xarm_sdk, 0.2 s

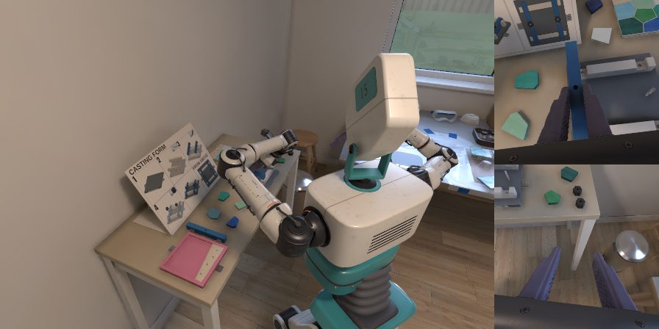R 503 -325 161, 58 27 -77, 42 -91 0, 50. L 567 104 92, 49 41 -77, 63 -78 -1, 20. Base. Camera -355 582 844, 74 -37 -57, -45 -89 0
right.set_servo_cartesian([502.8, -324.9, 161.1, -179.8, -39.6, 25.0])
right.set_gripper_position(333)
left.set_servo_cartesian([566.9, 104.2, 92.0, -179.4, -39.4, 38.7])
left.set_gripper_position(130)
base.move(0.0, 0.0, 0.0)

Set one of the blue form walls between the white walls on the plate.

right.set_servo_cartesian([502.6, -324.8, 161.3, -179.8, -39.7, 25.0])
left.set_servo_cartesian([570.9, 93.3, 79.0, -179.9, -39.2, 38.6])
left.set_gripper_position(1)
